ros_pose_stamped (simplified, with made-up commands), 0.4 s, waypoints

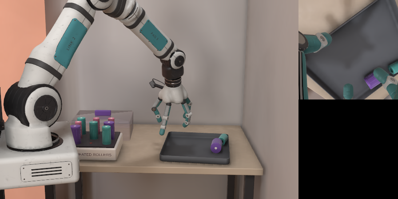R 559 362 132, 11 28 -95, 94 -34 1, 87, tips 0 -52 147, 113 -36 129, 30 42 147, -30 42 146, -112 -36 130. Base. Camera 84 -1135 554, 24 95 -22, 97 -25 0
pose: {position: {x: 0.5590, y: 0.3623, z: 0.1316}, orientation: {x: -0.810, y: -0.567, z: -0.126, w: 0.082}}
gripper: {position: 0.0872}
thumb: {thumb_x: 0.0000, thumb_y: -0.0515, thumb_z: 0.1465}
index: {index_x: 0.1129, index_y: -0.0363, index_z: 0.1289}
middle: {middle_x: 0.0304, middle_y: 0.0419, middle_z: 0.1467}
ring: {ring_x: -0.0301, ring_y: 0.0418, ring_z: 0.1465}
little: {little_x: -0.1122, little_y: -0.0364, little_z: 0.1298}
base: {forward: 0.0000, left: 0.0000, turn_left: 0.000}

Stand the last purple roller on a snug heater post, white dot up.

pose: {position: {x: 0.6207, y: 0.3534, z: 0.1213}, orientation: {x: -0.939, y: -0.285, z: -0.125, w: 0.145}}
gripper: {position: 0.0876}
thumb: {thumb_x: 0.0000, thumb_y: -0.0512, thumb_z: 0.1466}
index: {index_x: 0.1132, index_y: -0.0362, index_z: 0.1293}
middle: {middle_x: 0.0305, middle_y: 0.0422, middle_z: 0.1468}
ring: {ring_x: -0.0302, ring_y: 0.0421, ring_z: 0.1465}
little: {little_x: -0.1137, little_y: -0.0367, little_z: 0.1283}
base: {forward: -0.0001, left: 0.0000, turn_left: 0.000}
